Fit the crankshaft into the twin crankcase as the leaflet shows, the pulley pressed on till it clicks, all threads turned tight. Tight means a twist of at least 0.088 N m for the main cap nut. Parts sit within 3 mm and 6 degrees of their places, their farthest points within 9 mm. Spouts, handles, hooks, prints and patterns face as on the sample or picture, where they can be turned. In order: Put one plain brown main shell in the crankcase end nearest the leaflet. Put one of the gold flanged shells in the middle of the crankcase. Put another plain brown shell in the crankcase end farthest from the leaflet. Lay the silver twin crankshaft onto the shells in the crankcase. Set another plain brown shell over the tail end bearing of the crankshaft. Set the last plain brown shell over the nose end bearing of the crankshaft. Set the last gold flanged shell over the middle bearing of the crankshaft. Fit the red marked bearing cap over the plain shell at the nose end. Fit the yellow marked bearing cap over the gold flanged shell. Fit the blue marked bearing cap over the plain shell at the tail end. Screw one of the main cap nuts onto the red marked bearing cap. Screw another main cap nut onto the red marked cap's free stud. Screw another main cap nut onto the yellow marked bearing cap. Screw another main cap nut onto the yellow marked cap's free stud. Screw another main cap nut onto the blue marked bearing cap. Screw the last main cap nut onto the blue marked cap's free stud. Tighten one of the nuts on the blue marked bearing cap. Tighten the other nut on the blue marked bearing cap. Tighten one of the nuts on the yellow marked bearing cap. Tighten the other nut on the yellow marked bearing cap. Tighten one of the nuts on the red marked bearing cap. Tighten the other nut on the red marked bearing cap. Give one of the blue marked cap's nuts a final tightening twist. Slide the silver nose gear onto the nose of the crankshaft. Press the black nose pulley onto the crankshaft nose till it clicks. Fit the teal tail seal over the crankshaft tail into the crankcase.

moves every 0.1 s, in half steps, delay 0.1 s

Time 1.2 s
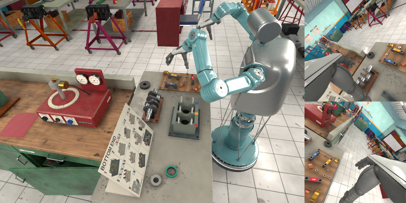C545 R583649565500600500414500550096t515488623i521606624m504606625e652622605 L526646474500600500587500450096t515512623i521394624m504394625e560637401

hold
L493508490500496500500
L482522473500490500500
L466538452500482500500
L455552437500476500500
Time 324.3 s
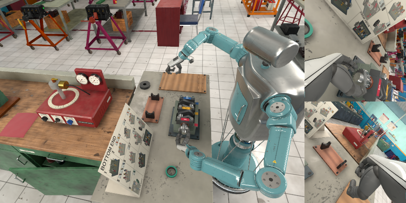C545 R523684503500600500400500505013t517527607i517566608m506544574e593644559 L529713397520500598557419488054t515488624i524419626m507419626e595675312

Lt500497500i500506500m500506500
Lt500498500i500504500
Lt500497500i500502500
L500500502t500495499i499504499m500503499
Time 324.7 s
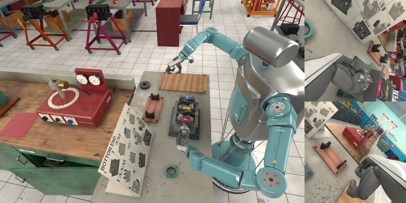C545 R523684503500600500400500505013t517527607i517566608m506544574e593644559 L529713397520500598557419488037t515480624i524428626m507428626e595675312

L500500506t500499500i500501500m500501500
L501500510t500499500
L503500516
L506498524
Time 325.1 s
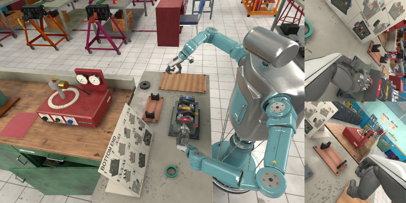C545 R523684503500600500400500505013t517527607i517566608m506544574e593644559 L529713397520500598558419489032t515477624i524431625m507430625e595675312

L508498531500500500500i500498500m500499500
L508498533
L508500531i500498500
L508500529
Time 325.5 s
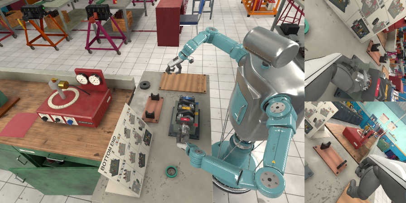C545 R523684503500600500400500505013t517527607i517566608m506544574e593644559 L529713400519500598558419489032t515477624i524431625m507430625e595675313

L506500530i500498500
L509500535
hold
L510498533
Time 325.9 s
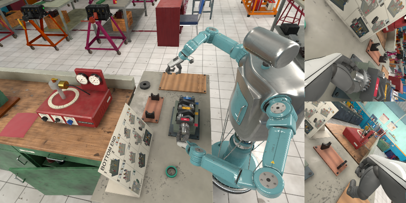C545 R523684502500600500400500505013t517527607i517566608m506544574e593644559 L530713402519500598558419489032t515478624i524430625m506431625e594676313

Lt501493499i500502500m500502500
Lt502486497i499506499m500506498
Lt502481495i499509498m500509497
Lt502482496m500507498
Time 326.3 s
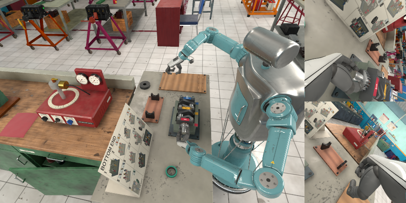C545 R523684502500600500400500505013t517527607i517566608m506544574e593644559 L530713402519499598558419488027t514475623i523432625m506434624e594676313

L508502529t502490499i500503500m500503500
L505502514t501498501i500498501m500499501
L502502498t501499501
L496502476t500500499i500499500
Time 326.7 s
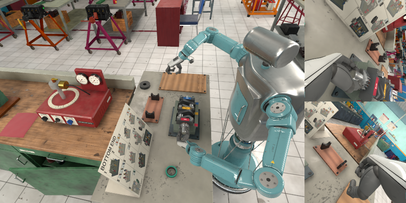C545 R523684503500600500400500505013t517527607i517566608m506544574e593644559 L530713402520499598558419488023t515472623i523434624m507434624e594676313

L491502457t500500499i500501499m500501499
L488500447t499500499i500500499m500500499e509488491
L489500455t499501500i500499500m500498500e509488491
L494500474t500506501i500494501m500492501
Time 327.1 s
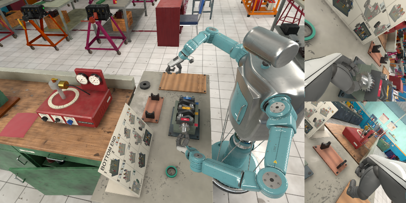C545 R523684503500600500400500505013t517527607i517566608m506544574e594644559 L528713394520500598558419489025t515473623i523434624m506434623e596675312

Lt500513501i500487501m500486501
L500500498t500516501i500484501m500484501
hold
Li501493500
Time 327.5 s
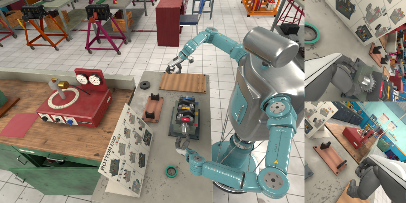C545 R523684503500600500400500505013t517527607i517566608m506544574e593644559 L528713392520500598558419489052t515486624i523420625m507419625e597674311

Lt501503500
Lm500499500
hold
hold
L500494500492500505500
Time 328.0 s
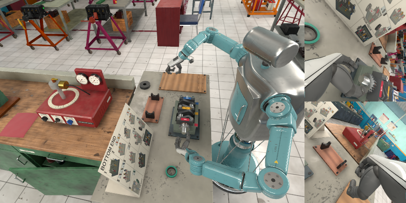C545 R523684503500600500400500505013t517527607i517566608m506544574e593644559 L528713392520500598558419489061t515491624i524415625m507415625e597674311

L500484500483500509500
L500470500467502518500
L500462502456504525500
L502454504446506528500
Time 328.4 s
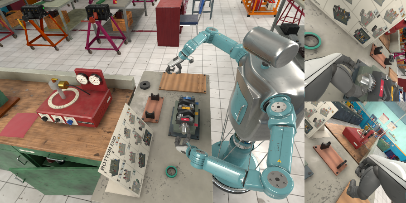C545 R523684503500600500400500505013t517527607i517566608m506544574e593644559 L528709392520519596565424502061t515491624i524415625m507415625e597670310

L502450506438508531500
L500448504436510533500
L498450506436514533500
L499450508434516531500
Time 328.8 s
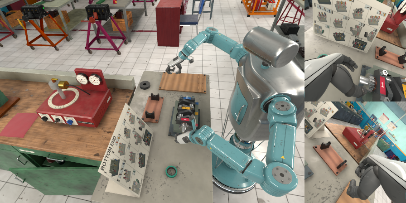C545 R523684503500600500400500505013t517527607i517566608m506544574e593644559 L528700392516563576581448526061t515491624i524415625m507415625e594661310

L499452508434516529500e442464534
L501452508434518525500e439460541
L503454510435520521500e437460549
L503458510441518516500e442462552
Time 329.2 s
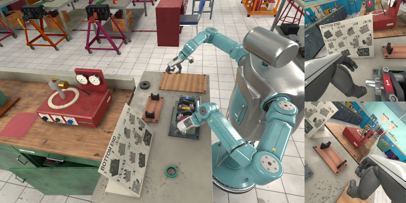C545 R523684503500600500400500505013t517527607i517566608m506544574e593644559 L528691392507593536593480532061t515491624i524415625m507415625e583654317

L503466508449516514500e453464547
L500476506463512509500e468472534
L500486504478508504500
L500494502490504501500
